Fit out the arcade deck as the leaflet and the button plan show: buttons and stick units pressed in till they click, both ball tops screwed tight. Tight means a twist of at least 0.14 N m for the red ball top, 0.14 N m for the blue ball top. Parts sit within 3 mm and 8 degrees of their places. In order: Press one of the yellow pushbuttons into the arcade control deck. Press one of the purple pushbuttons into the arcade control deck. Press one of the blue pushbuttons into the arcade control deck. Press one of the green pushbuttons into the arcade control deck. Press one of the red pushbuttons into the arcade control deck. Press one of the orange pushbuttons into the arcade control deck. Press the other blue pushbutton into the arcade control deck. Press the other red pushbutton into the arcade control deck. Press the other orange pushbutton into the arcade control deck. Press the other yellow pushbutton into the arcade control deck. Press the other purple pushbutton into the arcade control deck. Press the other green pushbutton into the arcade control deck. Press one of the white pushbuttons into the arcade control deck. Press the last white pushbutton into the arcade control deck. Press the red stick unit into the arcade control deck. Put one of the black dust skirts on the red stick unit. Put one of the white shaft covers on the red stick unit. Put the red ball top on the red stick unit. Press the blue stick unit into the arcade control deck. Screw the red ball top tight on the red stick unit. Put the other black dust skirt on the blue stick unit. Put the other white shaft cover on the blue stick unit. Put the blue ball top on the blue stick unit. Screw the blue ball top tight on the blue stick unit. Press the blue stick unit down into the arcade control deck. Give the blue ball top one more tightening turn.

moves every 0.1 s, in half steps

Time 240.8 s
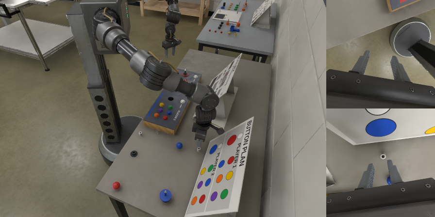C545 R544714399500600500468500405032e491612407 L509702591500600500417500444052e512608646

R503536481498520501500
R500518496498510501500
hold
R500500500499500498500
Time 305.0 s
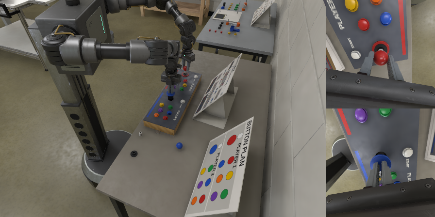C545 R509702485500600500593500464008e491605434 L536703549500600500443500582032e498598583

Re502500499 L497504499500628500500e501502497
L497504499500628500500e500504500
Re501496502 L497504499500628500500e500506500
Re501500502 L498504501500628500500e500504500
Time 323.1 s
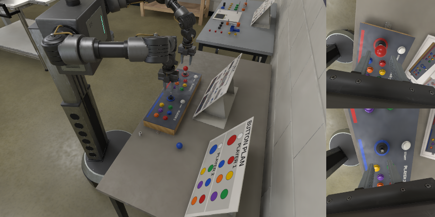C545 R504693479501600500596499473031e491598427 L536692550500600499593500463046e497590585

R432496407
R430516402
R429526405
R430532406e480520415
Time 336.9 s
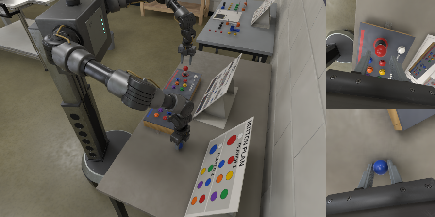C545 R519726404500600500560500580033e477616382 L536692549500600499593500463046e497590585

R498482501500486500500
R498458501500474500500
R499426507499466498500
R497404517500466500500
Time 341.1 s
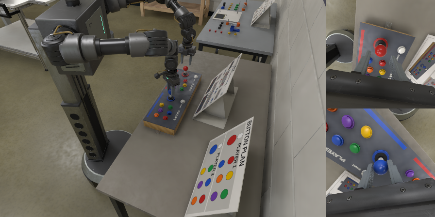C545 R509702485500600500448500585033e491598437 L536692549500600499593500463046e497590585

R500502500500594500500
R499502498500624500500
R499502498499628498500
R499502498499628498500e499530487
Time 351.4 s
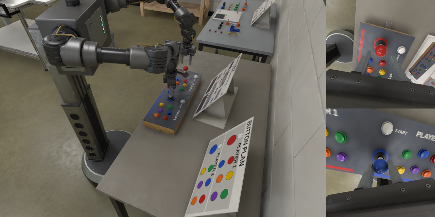C545 R509702485500600500505500400033e490612432 L535692549500600499593500463046e497590585

R497504499500498500513
hold
R500500500
R500498500500492500500
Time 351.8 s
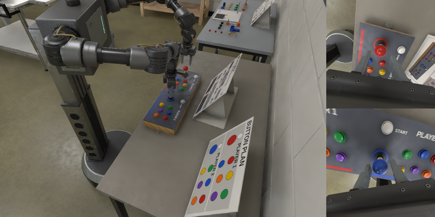C545 R508703485500600500506500400046e490612432 L536692549500600499593500463046e497590585

R500498500500454500500
R500498500500410500500
R501496502501380502500
R500498500500374500500
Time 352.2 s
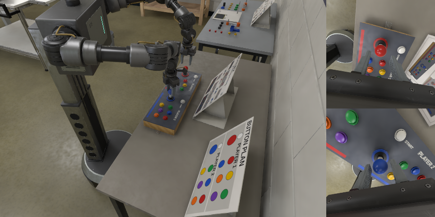C545 R508702485500600500560500420046e491609432 L536692549500600499593500463046e497590585

R500498500500374500500e503466512
R500498500500372500500
R500498500500372500500
R500500500500372500500e500464515 Le500498500
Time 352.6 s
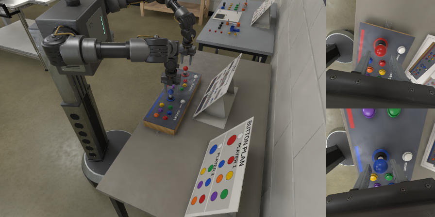C545 R509702485500600500600500490046e491603434 L536692549500600499593500463046e497590585

R500500500500372500500
R500500500500372500500
R497500499500374500500e497466519
R500498500500374500500e498476514
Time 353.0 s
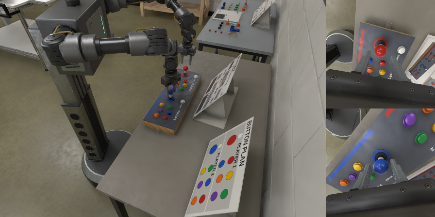C545 R508702485500600500574500568046e491596438 L536692549500600499593500463046e497590585

R500498500500372500500
R500500500500374500500e499498503
R499500498500372500500e500498500
R500500500500372500500e501500497
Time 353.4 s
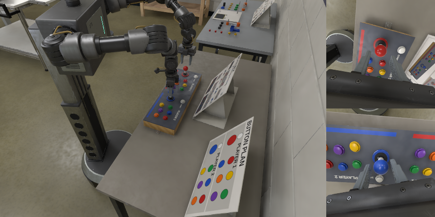C545 R508702485500600500499500600046e491594439 L536692549500600499593500463046e497590585

R500500500500372500500e500502500
R498500501500372500500e500502500
R500500500500372500500e500500500
R500498500500372500500e500500500
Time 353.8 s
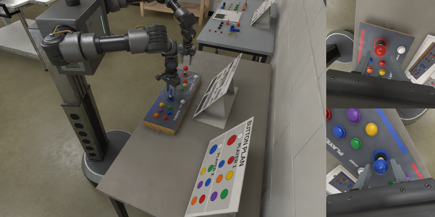C545 R509702485500600500425500566046e491594439 L536692549500600499593500463046e497590585

R500500500500374500500e500502500
R499500498500374500500e499500503
R499500498500372500500e500498500
R498500501500372500500e500500500
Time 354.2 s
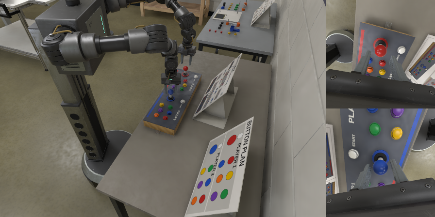C545 R508702485500600500401500489046e491594439 L536692549500600499593500463046e497590585

R500500500500372500500e500498500
R500500500500376500500e500500500
R500498500500398500500
R500500500500428500500
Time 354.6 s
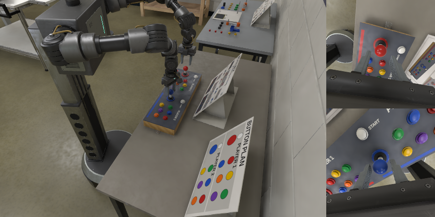C545 R508702485500600500434500425046e491594439 L536692549500600499593500463046e497590585

R499500498500460500500
hold
hold
R500500500
R500500500500500500460
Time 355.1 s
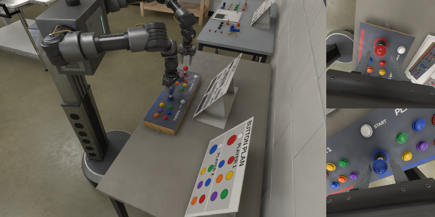C545 R509702485500600500443500418046e490592440 L536692549500600499593500463046e497590585

R500500500500500500460
R500500500500500500460
R499500498498500501466
hold
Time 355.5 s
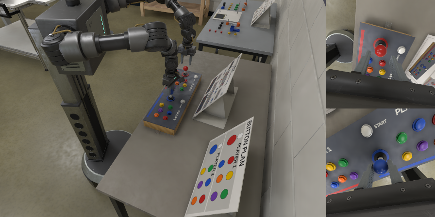C545 R509702485500600500444500417033e490592440 L536692549500600499593500463046e497590585

hold
R499500498500526500500
R499502498500570500500
R497502499500608500500
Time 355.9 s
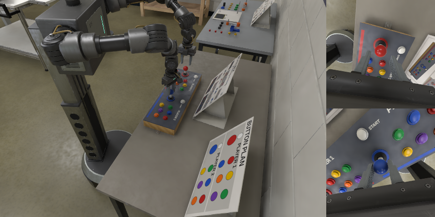C545 R509702485500600500424500435033e491594439 L536692549500600499593500463046e497590585

R497504499500624500500
R497504499500628500500
R499504498500628500500
R499504498500628500500
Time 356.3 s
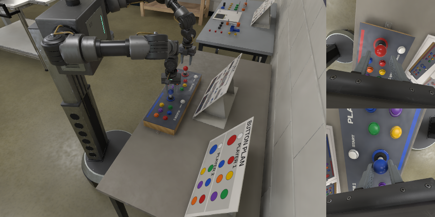C545 R509702485500600500401500513033e491600436 L536692549500600499593500463046e497590585

R499504498500628500500
R497504499500628500500
R497504499500628500500
R497504499500630500500e498530495
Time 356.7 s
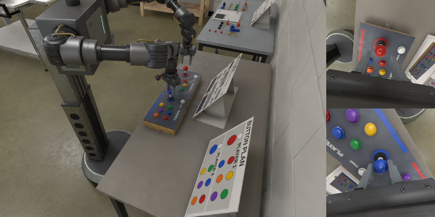C545 R509702485501600500443500582033e491607432 L536692549500600499593500463046e497590585

R497504499499630503500e498518501
R497504499499628503500e498508501
R497504499498628501500e499506503
R497504499498628501500e500500504
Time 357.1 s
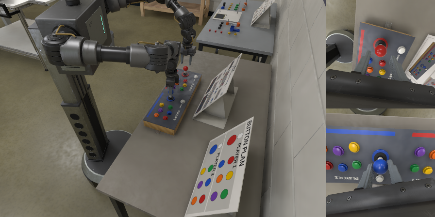C545 R509702485501600500523499597033e491609432 L536692549500600499593500463046e497590585

R497504499498630501500e498502501
R497504499498630501500e499500503
R497504499498628501500e498506501
R497504499499626503500e498500501
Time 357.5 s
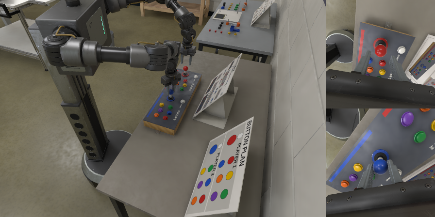C545 R509702485501600500588499548033e491609432 L536692549500600499593500463046e497590585

R497504499501628502500e500500504
R497504499501628502500e500500500
R497504499499628503500e499498503
R497504499499628503500e499506503
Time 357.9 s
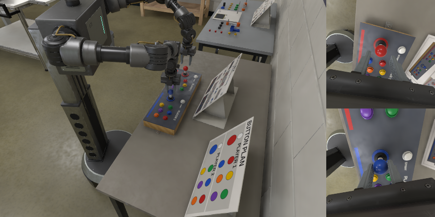C545 R509702485501600500594499467033e491609432 L535692549500600499593500463046e497590585

R497504499501628502500e500502500
R497504499501628502500e498508496
R497504499501628502500
R497504499501614502500
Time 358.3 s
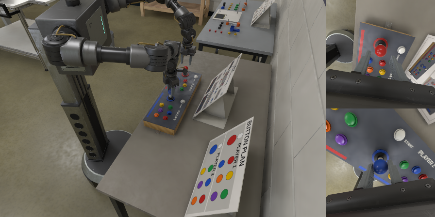C545 R509702485501600499538499408033e491610432 L536692549500600499593500463046e497590585

R497504499501588502500
R497504499501556502500
hold
hold
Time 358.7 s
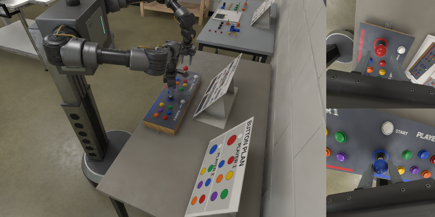C545 R509702485500600499506499400033e490614431 L536692549500600499593500463046e497590585

hold
R499504498501500502514
R499504498501500502513
hold
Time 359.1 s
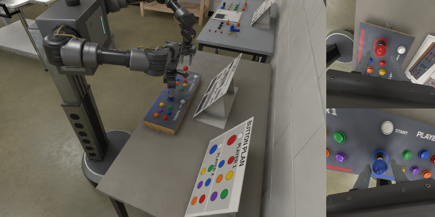C545 R508703484500600500506500400047e490614431 L536692549500600499593500463046e497590585

hold
R498498501502492499500
R498498501500454500500e502482505
R500498500500410500500
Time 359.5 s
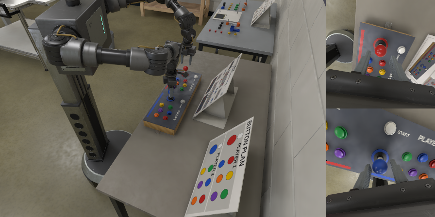C545 R508703484500600500523500403046e490613431 L536692549500600499593500463046e497590585

R501498502500380500500
R500498500500372500500
R500496500500372500500e503462512
R500498500500372500500
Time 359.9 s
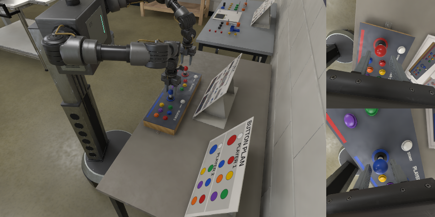C545 R509702485500600500587500451046e491607433 L536692549500600499593500463046e497590585

R500498500500372500500
R498500501500374500500
R500500500500374500500e501464517
R500500500500372500500
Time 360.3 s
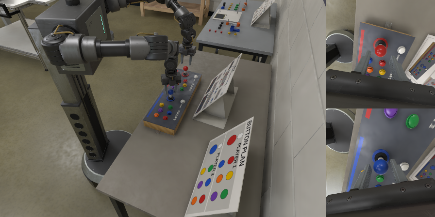C545 R509703485500600500595500532046e491601436 L536692549500600499593500463046e497590585

R499500498500372500500
R497498499500374500500
R500498500500374500500
R500500500500372500500e499484507
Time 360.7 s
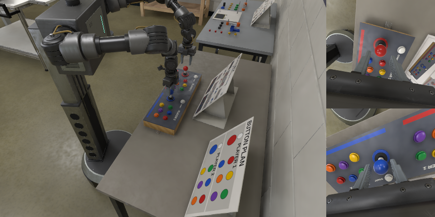C545 R509702485500600500539500592046e491595439 L536692549500600499593500463046e497590585

R500500500500372500500e500496500
R500500500501374502500e501506493
R502498499500374500500
R499502498500374500500e500502500
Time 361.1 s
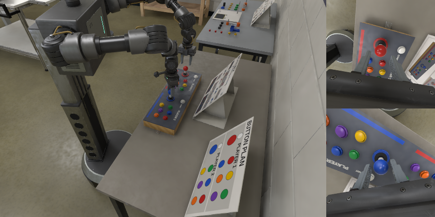C545 R509702485500600500458500591046e491594439 L536692549500600499593500463046e497590585

R498500501500372500500e501504497
R498500501500374500500e501508493
R500500500500372500500e501500497
R502500499500372500500e501498497
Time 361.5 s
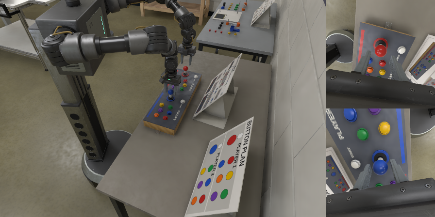C545 R509702485500600500405500530046e491595439 L536692549500600499593500463046e497590585

R500498500500372500500e500500500
R497502499500374500500e500500500
R498498501500372500500e499500503
R500500500500378500500
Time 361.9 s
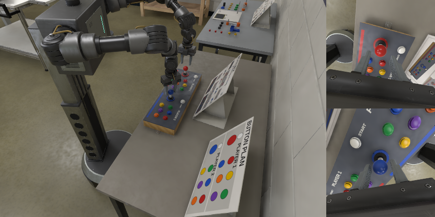C545 R508702485500600500414500449046e491594439 L536692549500600499593500463046e497590585

R500500500500402500500
R500500500500432500500
R500500500500464500500
hold
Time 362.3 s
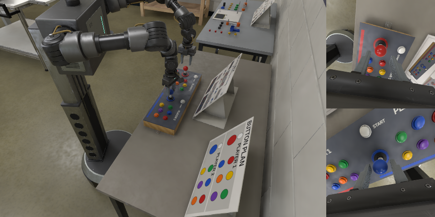C545 R508702485500600500441500419046e490592441 L536692549500600499593500463046e497590585

hold
hold
R500498500500500500460
R500498500500500500460
R498498501500500500460
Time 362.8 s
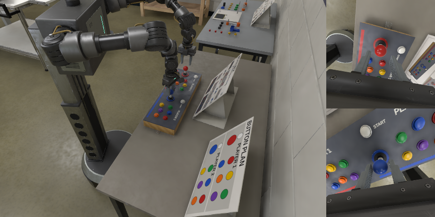C545 R509702485500600500442500419034e490592441 L536692549500600499593500463046e497590585

R498500501500502500460
hold
hold
R500502500500524500500
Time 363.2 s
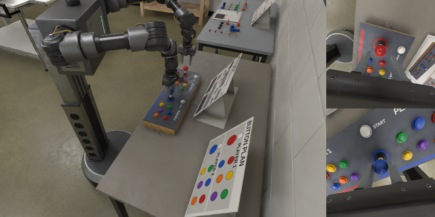C545 R509702485500600500441500420033e490592441 L536692549500600499593500463046e497590585

R500502500500568500500
R500502500500608500500
R499504498500624500500
R499504498500628500500
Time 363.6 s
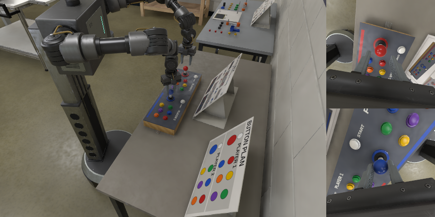C545 R509702485500600500403500474033e491596438 L536692549500600499593500463046e497590585

R499504498500628500500
R499504498500628500500
R499504498500628500500
R499504498500628500500
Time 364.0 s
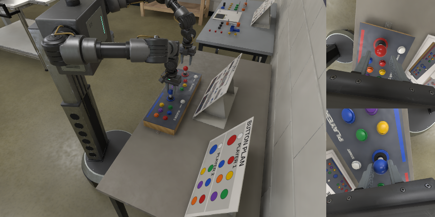C545 R509702485500600500416500554033e491603434 L536692549500600499593500463046e497590585

R499504498500630500500
R499504498500628500500
R499504498498628501500e498520495
R497504499498628501500e498512501
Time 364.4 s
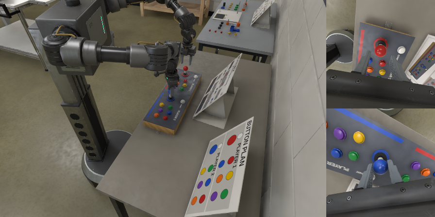C545 R509702485500600501484499599033e491609432 L536692549500600499593500463046e497590585

R497504499498630501500e499502503
R497504499498628501500e499504503
R499504498498628501500e500498504
R499504498498628501500e500500504
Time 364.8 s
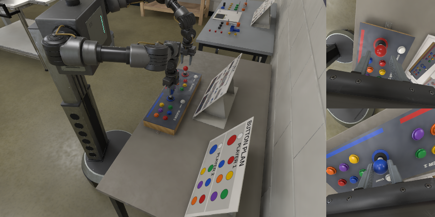C545 R509702485500600501563499578033e491610432 L536692549500600499593500463046e497590585

R499504498498630501500e499500503
R499504498498628501500e498504501
R497504499498628501500e498504501
R497504499501628502500e500500500
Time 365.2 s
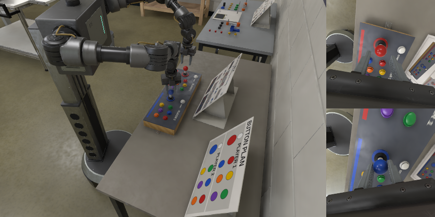C545 R509702485501600500600499506033e491610432 L536692549500600499593500463046e497590585

R497504499501628502500e500502500
R497504499501628502500e500498500
R497504499499628503500e498508501
R497504499501628502500e499504498
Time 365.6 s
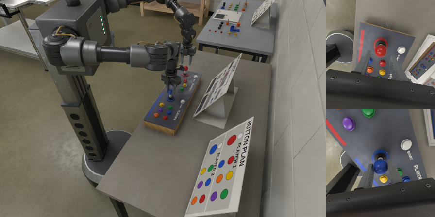C545 R509703485501600500571499430033e491609432 L536692549500600499593500463046e497590585

R497504499501628502500
R497504499501614502500e498514495
R497504499501590502500
R497504499501556502500
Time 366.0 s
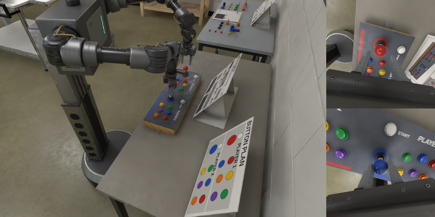C545 R509703485500600500510500401033e491612432 L536692549500600499593500463046e497590585

R497504499501528502500
hold
hold
hold
R497504499500500500514
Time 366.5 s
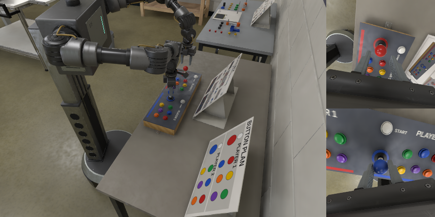C545 R509703485500600500503500400033e490612432 L536692549500600499593500463046e497590585

R497504499500500500513
hold
hold
R500500500501474502500
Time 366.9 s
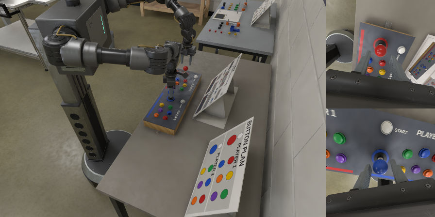C545 R508703485500600500504500400046e490613432 L536692549500600499593500463046e497590585

R500498500501430502500
R500498500500392500500
R500496500500376500500e502466505
R500498500500372500500
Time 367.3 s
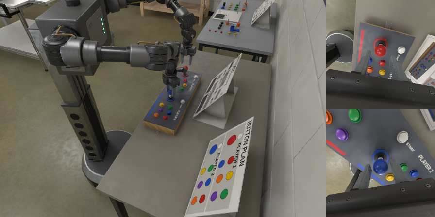C545 R508703485500600500566500425046e491609433 L536692549500600499593500463046e497590585

R500498500500372500500e502458514
R500498500500372500500
R499498498500372500500
R500500500500372500500
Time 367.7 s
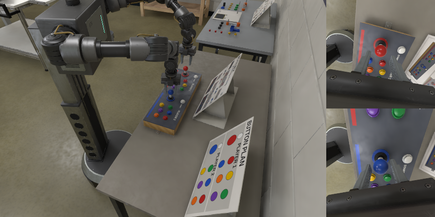C545 R508703485500600500600500499046e491602435 L536692549500600499593500463046e497590585

R500500500500374500500
R500500500500372500500e498464521
R499500498500372500500
R500498500500372500500e498478514
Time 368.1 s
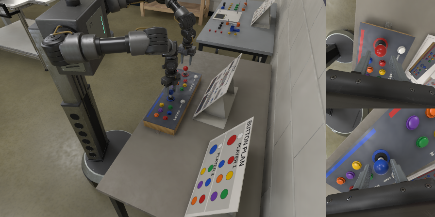C545 R509703485500600500568500574046e491596439 L536692549500600499593500463046e497590585

R500498500500374500500e501492502
R498500501500374500500e500498500
R499502498500372500500e500500500
R500500500500372500500e501502497
